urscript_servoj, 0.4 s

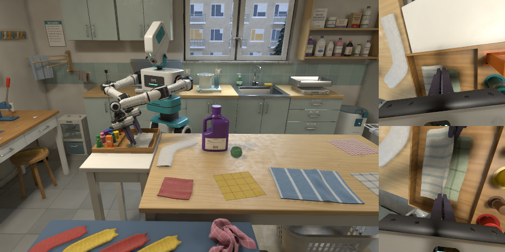R joints 82 9 -89 82 -82 76 -143, 416 82 40, -19 29 -94, 52 -78 -34, 4. L joints 90 6 -106 42 -86 98 68, 568 176 39, -18 30 -94, 51 -79 -34, 4. Torso joints 376. Base. Camera 1483 1196 681, -78 -51 -37, -55 84 0
servoj([1.4255, 0.1658, -1.5604, 1.4313, -1.4355, 1.3183, -2.4967]) # right
rq_move(246) # right
servoj([1.5665, 0.1017, -1.8450, 0.7299, -1.5097, 1.7071, 1.1890]) # left
rq_move(246) # left
set_torso([0.376])
set_base([0.000, 0.000, 0.0000])

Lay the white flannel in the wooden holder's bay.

servoj([1.4270, 0.1680, -1.5590, 1.4318, -1.4342, 1.3204, -2.4976]) # right
rq_move(214) # right
servoj([1.5677, 0.0953, -1.8442, 0.7219, -1.5095, 1.7088, 1.1868]) # left
rq_move(214) # left
set_base([0.000, 0.000, 0.0004])
